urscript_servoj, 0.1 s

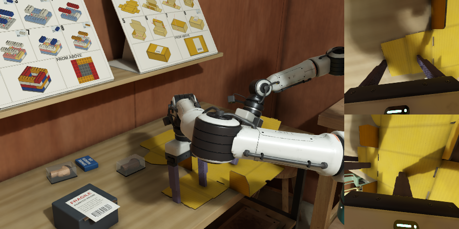R joints 100 26 -110 89 -61 49 -129, 494 15 17, 0 51 -86, 0 -86 -51, 0. L joints 102 44 -108 88 104 -83 38, 491 249 15, -9 -3 -100, -6 -100 3, 101. Torso joints 330. Base. Camera -82 975 618, 62 -69 -37, -74 -67 1
servoj([1.7423, 0.4461, -1.9247, 1.5538, -1.0713, 0.8520, -2.2502]) # right
rq_move(255) # right
servoj([1.7767, 0.7659, -1.8815, 1.5441, 1.8078, -1.4556, 0.6718]) # left
rq_move(53) # left
set_torso([0.330])
set_base([0.000, 0.000, 0.0000])

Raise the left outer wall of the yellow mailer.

servoj([1.7308, 0.4377, -1.9321, 1.5468, -1.0764, 0.8472, -2.2510]) # right
servoj([1.8129, 0.8796, -1.8675, 1.7415, 1.7035, -1.3443, 0.7670]) # left
rq_move(55) # left
set_base([0.000, 0.000, -0.0003])
